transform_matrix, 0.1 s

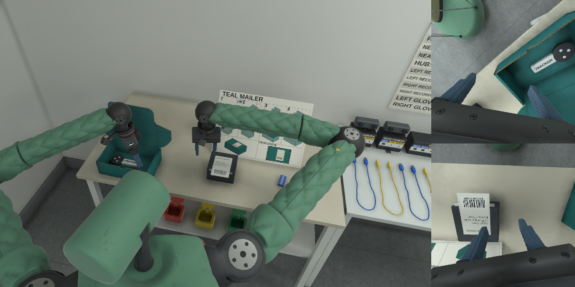R 601 -299 948, 0 0 -100, 22 98 0, 58. L 635 -21 961, -7 -16 -98, 99 13 -9, 100. Base. Camera -300 -29 1891, 69 -24 -69, -28 -96 5
right matrix: -0.975 0.222 0.003 0.601 0.222 0.975 -0.003 -0.299 -0.004 -0.002 -1.000 0.948; gripper: 0.058
left matrix: -0.147 0.987 -0.065 0.635 0.978 0.135 -0.160 -0.021 -0.149 -0.087 -0.985 0.961; gripper: 0.100
base: 0.000 0.000 0.000

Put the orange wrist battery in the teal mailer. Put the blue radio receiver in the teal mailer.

right matrix: -0.975 0.222 0.003 0.601 0.222 0.975 -0.003 -0.300 -0.004 -0.002 -1.000 0.948
left matrix: -0.147 0.987 -0.065 0.635 0.978 0.135 -0.160 -0.022 -0.149 -0.087 -0.985 0.961
base: -0.013 -0.055 0.016
